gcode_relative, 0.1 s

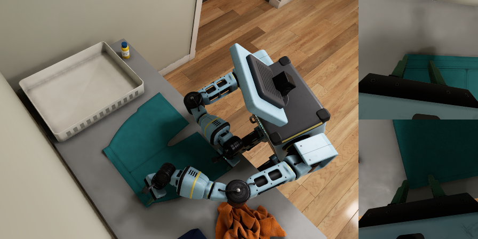R 310 74 44, -1 1 -100, 36 -93 -1, 50. L 740 115 45, 49 10 -87, 19 -98 0, 50. Base. Camera 797 508 1367, -23 -49 -84, -94 33 6

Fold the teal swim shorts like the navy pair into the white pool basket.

T1 G91 G1 X0.2 Y-0.8 Z-4.4
T2 G91 G1 X0.7 Y-0.1 Z-4.1
